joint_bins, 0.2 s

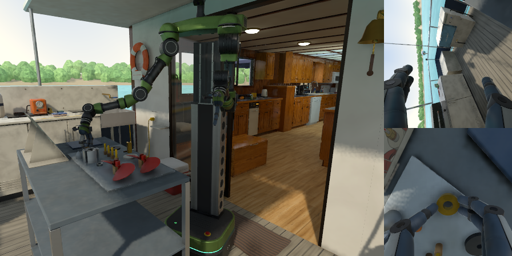R joints 41 29 50 39 -65 103, 556 -548 42, -1 0 -100, -92 -39 1, 35, tips 0 -27 145, 12 26 146, -12 25 146. L joints 13 -14 140 0 -98 0, 496 312 331, 91 20 -37, -36 -8 -93, 126, tips 0 75 145, 12 -74 147, -12 -74 147. Torso joints 798. Base. Camera 1489 744 456, -86 -47 -20, -48 87 0

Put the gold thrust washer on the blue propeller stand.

128 127 133 127 125 131 42 128 128 128 128 128 128 128 128 128 128 128 128 128 128 128 255 128 128 128 128 128 128 128 128 128 128 128 128 128
